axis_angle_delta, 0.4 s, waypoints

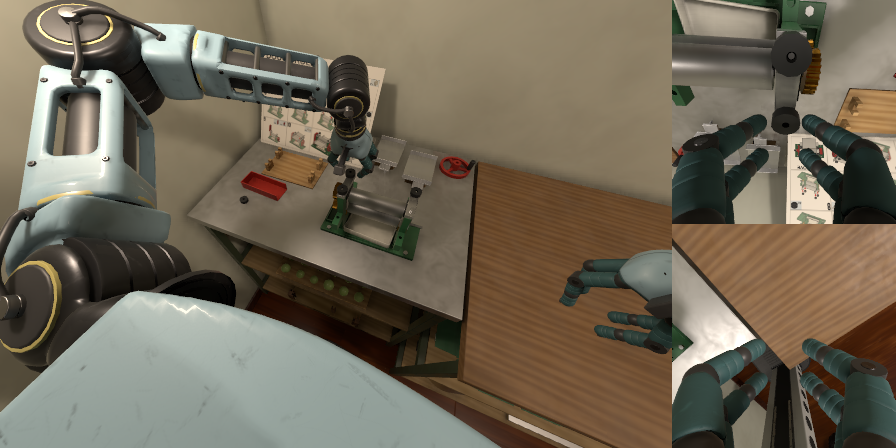R 371 -265 214, 0 0 -100, -51 -86 0, 32, tips 19 -24 131, 19 24 131, -19 24 131, -19 -25 131. L 515 202 179, 32 5 -95, -16 99 0, 31, tips 19 24 132, 19 -23 131, -19 -23 131, -19 23 131. Base. Head 29 56. Camera 116 33 561, 49 27 -83, 48 -88 0

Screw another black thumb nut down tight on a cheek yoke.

right position: 0.0 0.0 0.0; gripper: 3.2; thumb: 0.0 -0.1 0.0; index: 0.0 0.0 0.0; middle: 0.0 0.1 0.0; ring: 0.0 -0.1 -0.1
left position: 0.0 0.2 0.0; rotation: -0.02 -0.04 1.00 6.7; gripper: 3.1; thumb: 0.0 0.0 0.0; index: 0.0 0.0 0.0; middle: 0.0 0.1 0.0; ring: 0.0 -0.1 0.0
base: 0.0 0.0 0.0
head: -0.1 0.0
